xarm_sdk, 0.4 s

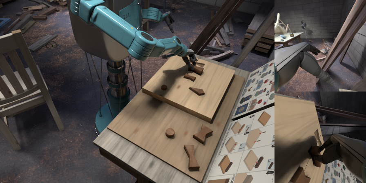R 482 88 76, 58 -4 -82, 8 100 1, 3, tips 16 34 124, 16 61 125, 7 45 63. L 237 366 144, 55 32 -77, 37 -92 -12, 96, tips 15 12 123, 21 -106 124, 4 -106 125. Base. Camera 633 -878 793, -34 62 -70, 88 47 -1
right.set_servo_cartesian([481.6, 88.3, 75.7, 179.5, 35.4, 175.0])
right.set_gripper_position(31)
right.move_thumb(16.0, 34.3, 124.1)
right.move_index(16.0, 60.6, 125.1)
right.move_middle(6.7, 45.0, 62.9)
left.set_servo_cartesian([237.4, 365.8, 144.3, -170.9, -38.7, 16.2])
left.set_gripper_position(850)
left.move_thumb(15.1, 11.9, 123.1)
left.move_index(21.2, -105.6, 124.3)
left.move_middle(4.1, -106.2, 125.3)
base.move(0.0, 0.0, 0.0)

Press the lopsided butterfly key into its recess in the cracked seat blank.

right.set_servo_cartesian([480.4, 86.1, 69.5, 179.7, 37.9, 175.2])
right.set_gripper_position(0)
right.move_thumb(17.4, 45.5, 120.8)
right.move_index(17.7, 48.6, 121.1)
right.move_middle(6.7, 44.5, 63.1)
base.move(0.0, -0.1, 0.0)
